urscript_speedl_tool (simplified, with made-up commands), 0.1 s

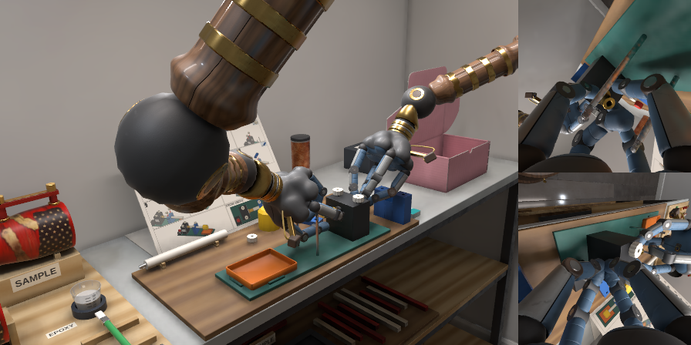R 222 421 1023, -57 71 -42, -82 -50 27, 4, tips 0 -12 180, 10 0 180, -1 11 179, -11 -1 180. L 132 426 958, 68 55 49, -45 84 -31, 0, tips 0 29 179, 20 -5 178, 0 26 114, -18 -3 180. Base. Camera 515, -2 32 95, 100 5 0

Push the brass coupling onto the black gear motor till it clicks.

right: speedl(in_tool([0.000, 0.000, 0.000, 0.00, 0.00, 0.00]), a=5)
right: rq_move(255)
right: set_thumb([0.000, 0.000, 0.000])
right: set_index([0.000, 0.000, 0.000])
right: set_middle([0.000, 0.000, 0.000])
right: set_ring([0.000, 0.000, 0.000])
left: speedl(in_tool([-0.003, 0.015, -0.025, 0.00, 0.00, 0.00]), a=5)
left: rq_move(255)
left: set_thumb([0.000, 0.000, 0.000])
left: set_index([-0.011, 0.011, 0.004])
left: set_middle([0.000, 0.000, 0.000])
left: set_ring([0.012, 0.005, -0.004])
set_base([0.000, 0.000, 0.00])
